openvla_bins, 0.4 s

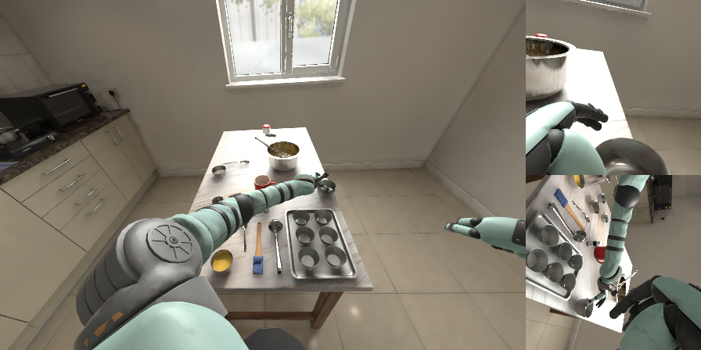R 370 107 307, 41 29 86, -80 -34 49, 31, tips 13 10 104, 13 69 105, 5 37 62. L 290 38 826, 82 36 44, 18 56 -81, 81, tips 13 20 98, 18 -99 99, 3 -99 100. Head 46 36. Camera 1432, -6 -78 -63

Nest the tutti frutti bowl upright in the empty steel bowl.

128 128 128 128 128 128 97 128 128 128 128 128 128 128 128 128 88 100 98 128 128 128 255 128 129 127 128 127 126 128 126 126 128 128
